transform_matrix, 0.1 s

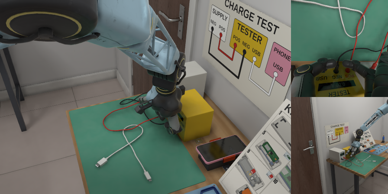R 705 82 43, 10 23 -97, -25 95 20, 15, tips 0 -20 157, 30 122 159, 0 18 160, -30 125 157. Camera 480 -601 692, 18 78 -60, 97 -22 0
matrix: -0.964 -0.247 0.096 0.705 -0.220 0.948 0.230 0.082 -0.148 0.200 -0.968 0.043; gripper: 0.015; thumb: 0.000 -0.020 0.157; index: 0.030 0.122 0.159; middle: 0.000 0.018 0.160; ring: -0.030 0.125 0.157

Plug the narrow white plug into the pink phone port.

matrix: -0.964 -0.247 0.096 0.699 -0.220 0.948 0.230 0.082 -0.148 0.200 -0.968 0.053; gripper: 0.018; thumb: 0.000 -0.023 0.157; index: 0.030 0.126 0.156; middle: 0.000 0.021 0.160
